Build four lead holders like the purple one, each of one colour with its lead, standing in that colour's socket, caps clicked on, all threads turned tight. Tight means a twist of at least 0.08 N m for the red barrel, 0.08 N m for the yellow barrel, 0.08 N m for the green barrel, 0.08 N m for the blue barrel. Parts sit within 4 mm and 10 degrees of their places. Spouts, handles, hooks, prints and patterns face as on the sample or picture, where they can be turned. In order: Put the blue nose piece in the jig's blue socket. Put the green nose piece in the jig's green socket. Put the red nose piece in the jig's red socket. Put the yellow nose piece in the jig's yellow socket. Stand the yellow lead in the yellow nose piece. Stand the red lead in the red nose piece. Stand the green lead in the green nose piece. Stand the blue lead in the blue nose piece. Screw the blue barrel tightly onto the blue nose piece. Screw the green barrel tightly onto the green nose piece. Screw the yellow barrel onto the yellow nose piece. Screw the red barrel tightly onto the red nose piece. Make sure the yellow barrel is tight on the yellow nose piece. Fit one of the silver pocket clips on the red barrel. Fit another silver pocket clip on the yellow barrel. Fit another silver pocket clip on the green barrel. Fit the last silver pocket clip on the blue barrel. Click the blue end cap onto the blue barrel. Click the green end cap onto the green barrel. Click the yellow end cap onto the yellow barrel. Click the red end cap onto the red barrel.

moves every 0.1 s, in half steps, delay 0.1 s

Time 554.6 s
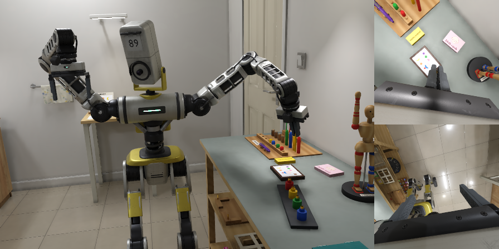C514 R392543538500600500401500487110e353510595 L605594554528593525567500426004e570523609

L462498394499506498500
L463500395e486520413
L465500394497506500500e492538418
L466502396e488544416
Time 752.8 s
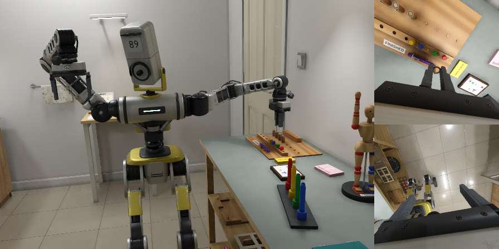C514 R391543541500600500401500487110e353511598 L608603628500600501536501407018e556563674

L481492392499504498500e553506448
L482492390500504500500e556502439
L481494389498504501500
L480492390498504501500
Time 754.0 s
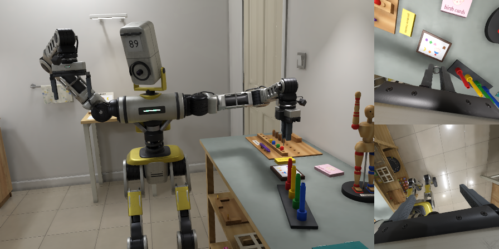C514 R391543541500600500401500487110e353511598 L596598556500600501527501404018e584566622

Re497494500 L482494393500504500500e491500394
L483496397500504500500
L487500418499504498500
L489504442
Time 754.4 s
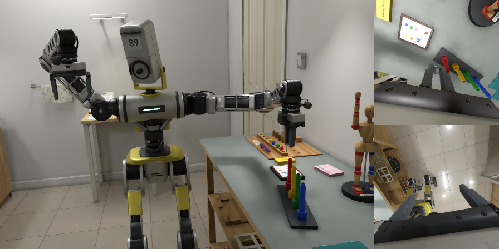C514 R391543541500600500401500487110e352510598 L592597532499600501524501403018e582567598

L496508467497502500500
L499508483
hold
L500502500
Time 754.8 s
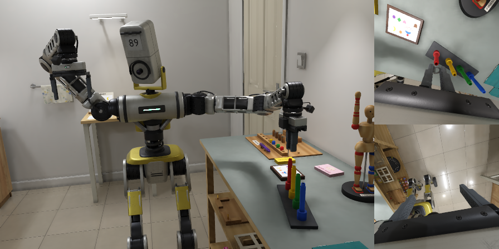C514 R391543541500600500401500487110e352510598 L590598523500600500523500403018e580568590

hold
hold
hold
L498516501
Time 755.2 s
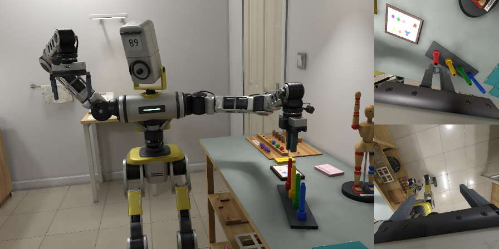C514 R391543541500600500401500487110e352510598 L590598523500600500523500403018e580568591

L497532503
L497540503
L498538501
L500532500
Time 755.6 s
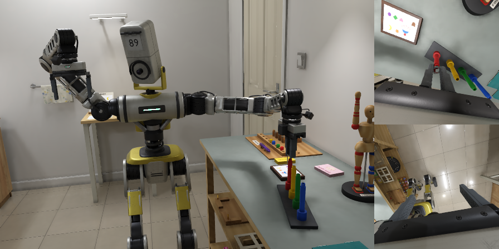C514 R391543541500600500401500487110e352510598 L589605524500600500523500403018e581570592

L500524500
L500520500
L501524502
L501520502
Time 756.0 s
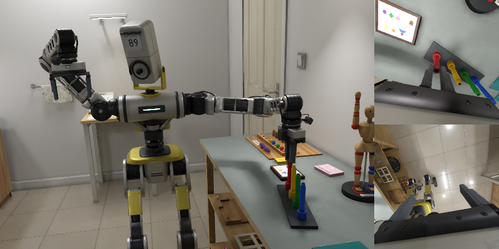C514 R391543542500600500401500487110e352510598 L589609524500600499523500403018e581571593

hold
hold
hold
L502506499
L502502499502500499511
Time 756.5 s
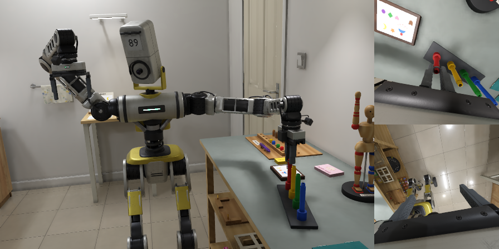C514 R391543542500600500401500487110e352510598 L589610524500600499523499403018e581571594

hold
hold
L500498500
hold
